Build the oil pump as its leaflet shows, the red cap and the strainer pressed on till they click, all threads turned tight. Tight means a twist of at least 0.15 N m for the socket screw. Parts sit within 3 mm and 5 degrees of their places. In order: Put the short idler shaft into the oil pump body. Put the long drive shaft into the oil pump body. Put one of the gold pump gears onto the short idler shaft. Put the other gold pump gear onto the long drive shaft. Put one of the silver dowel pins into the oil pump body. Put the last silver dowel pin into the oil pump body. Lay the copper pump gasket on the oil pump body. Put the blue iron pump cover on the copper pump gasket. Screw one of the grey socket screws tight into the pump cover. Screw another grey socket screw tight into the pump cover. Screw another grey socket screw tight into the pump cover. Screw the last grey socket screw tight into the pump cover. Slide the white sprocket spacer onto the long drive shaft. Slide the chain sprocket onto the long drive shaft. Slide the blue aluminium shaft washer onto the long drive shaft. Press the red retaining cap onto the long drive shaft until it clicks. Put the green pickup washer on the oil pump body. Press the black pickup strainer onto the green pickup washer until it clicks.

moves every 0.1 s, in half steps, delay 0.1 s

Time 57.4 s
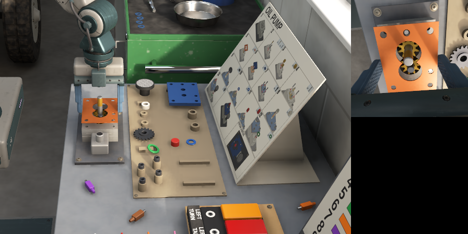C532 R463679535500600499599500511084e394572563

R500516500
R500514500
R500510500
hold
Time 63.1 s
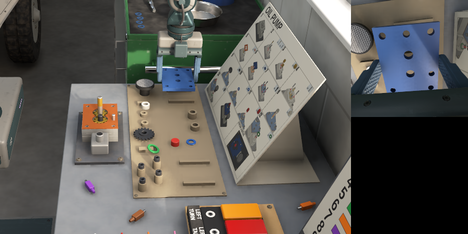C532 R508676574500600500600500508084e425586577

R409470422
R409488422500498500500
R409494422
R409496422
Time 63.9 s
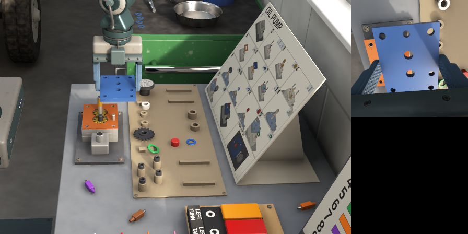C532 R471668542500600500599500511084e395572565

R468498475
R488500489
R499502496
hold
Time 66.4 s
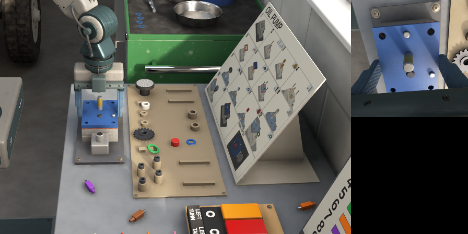C532 R463682536500600500599500511084e396573563

R500500500500500500507
hold
hold
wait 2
R500484500
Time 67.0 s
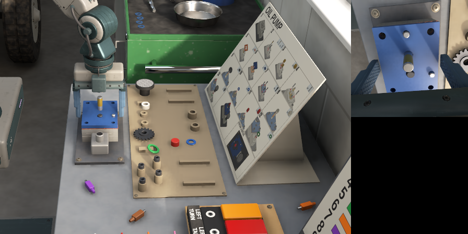C532 R463682536500600500599500511091e396573563

R500470500
R499468498
R501478496500498500491
R512488481
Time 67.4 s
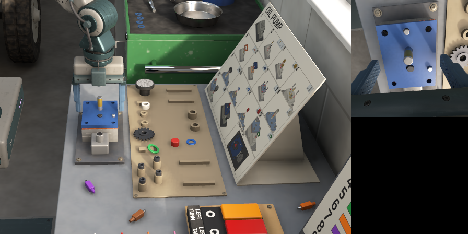C532 R463677535500600500599500511091e394572563

R525496462500496500480
R542502434500492500500e561516493
R556502412500490500479
R565500401500488500500
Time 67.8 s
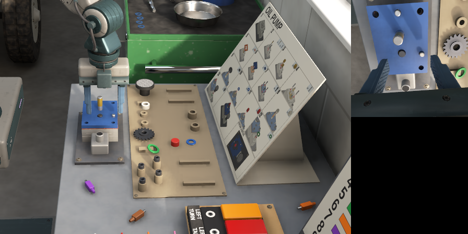C532 R468676528500600500599500514062e400574562

R565500396498488501494
R565500396498488501500
R563502401500488500500
R550506421499490498500
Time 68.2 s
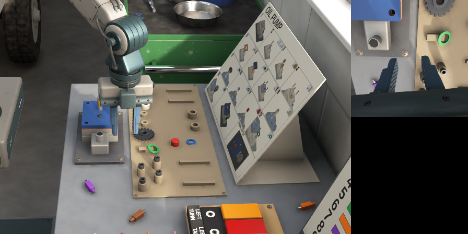C532 R482676506499600500597501523035e418582555

R537512442499494498500
R520518472
R507524489
R502516499
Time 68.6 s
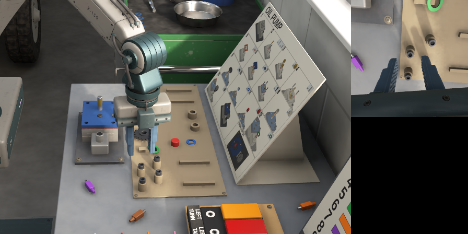C532 R491679493499600500596501527035e428590546

R500506500
hold
hold
R500510500
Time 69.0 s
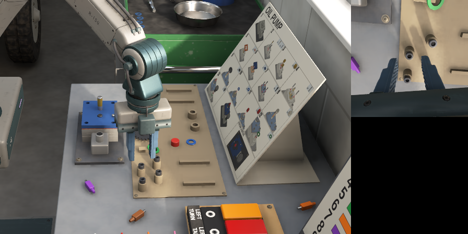C532 R491681493500600500596500527035e428590546

R498520501500498500486
R498526501
R500526500
R502522499
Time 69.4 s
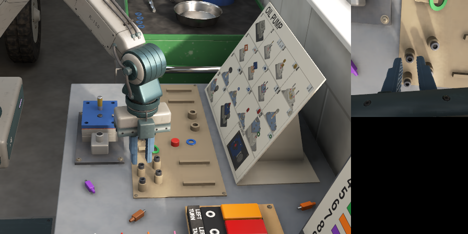C532 R491684493500600500596500528021e429591546

R500514500
hold
hold
R500500500500500500479
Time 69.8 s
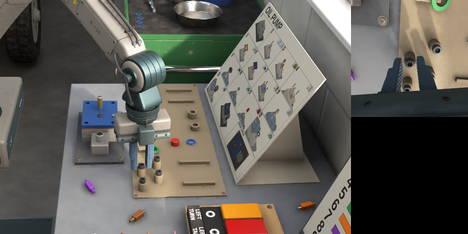C532 R491688493500600500596500528021e430592545

hold
hold
hold
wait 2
R500482500
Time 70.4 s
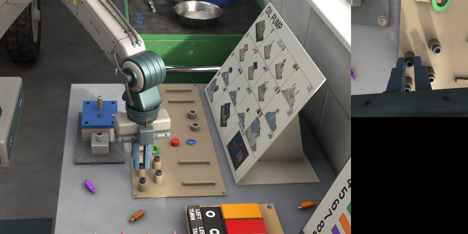C532 R491688493500600500596500528012e430592545

R500460500
R498436501e486486514
R495428504
R479448520500494500500
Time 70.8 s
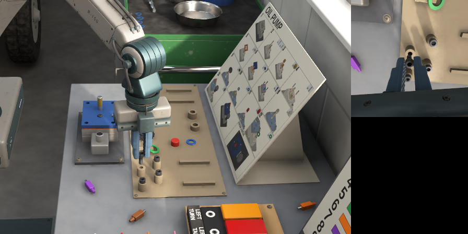C532 R490678493500600500596500528012e428590546

R458472538500488500500
R433490562500480500500
R415496579500476500500
R405498586501474502500
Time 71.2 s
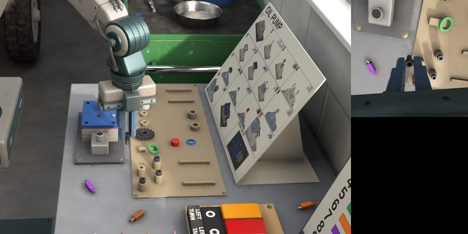C532 R480673503500600500592500538012e418582552

R405500586501474502500
R417500576501476502500
R431500563501480502500
R456502539501486502500
